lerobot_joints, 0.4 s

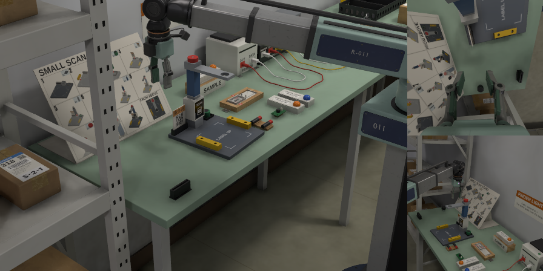R joints 64 98 141 141 -1 -98 124, 375 -660 219, -1 -1 -100, 12 99 -1, 46. Torso joints 654. Base. Camera 1519 478 926, -66 -57 -49, -64 76 -1
{"j1.pos": 63.6, "j2.pos": 97.9, "j3.pos": 141.3, "j4.pos": 141.2, "j5.pos": -0.6, "j6.pos": -97.8, "j7.pos": 123.5, "grip.pos": 48, "t1.pos": 654.3, "forward.pos": 0.0, "left.pos": 0.0, "turn_left.pos": 0.0}

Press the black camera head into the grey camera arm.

{"j1.pos": 57.6, "j2.pos": 93.1, "j3.pos": 162.4, "j4.pos": 162.3, "j5.pos": -0.3, "j6.pos": -92.8, "j7.pos": 106.3, "grip.pos": 53, "t1.pos": 654.3, "forward.pos": 0.0, "left.pos": 0.0, "turn_left.pos": 0.0}
